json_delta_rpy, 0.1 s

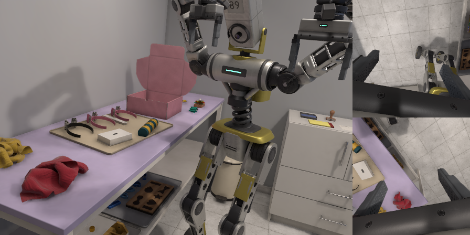R 341 -6 480, 1 1 -100, 1 100 1, 92. L 393 396 441, 0 0 -100, 0 -100 0, 110. Base. Camera 1151 606 498, -72 -63 -29, -67 74 9

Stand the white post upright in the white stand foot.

{"right": {"position": {"x": -0.6, "y": -14.5, "z": -13.3}, "rotation": {"roll": 1.3, "pitch": -0.7, "yaw": -2.6}, "grip": 0.48}}
